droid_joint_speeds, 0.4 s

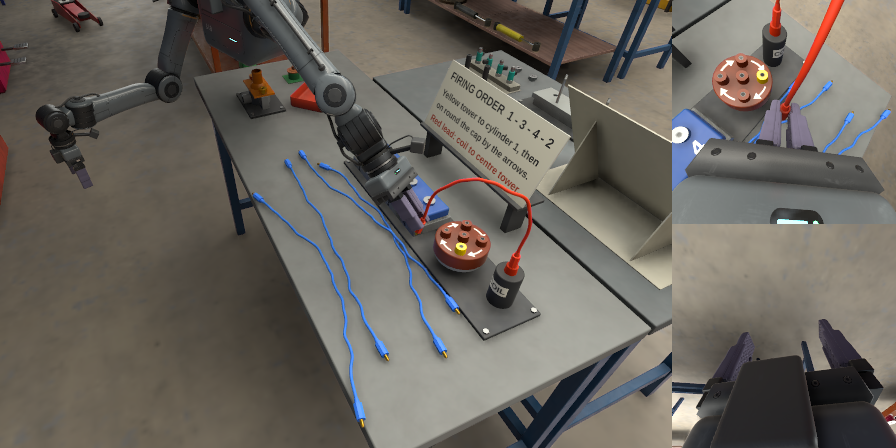R joints 26 -3 -6 73 2 -100 5, 577 -189 673, 0 0 -100, 0 -100 0, 94. L joints 133 28 112 100 4 0 49, 193 851 950, -12 69 -71, 98 21 3, 13. Torso joints 299. Base. Camera 745 1220 1553, -49 -54 -69, -74 67 0

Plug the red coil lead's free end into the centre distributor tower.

[0.00, 0.00, 0.00, 0.00, 0.00, 0.00, 0.00, 0.00, -0.15, 0.19, -0.11, 0.02, -0.01, -0.56, -0.14, 1.00, 0.000, 0.000, 0.000, 0.000]
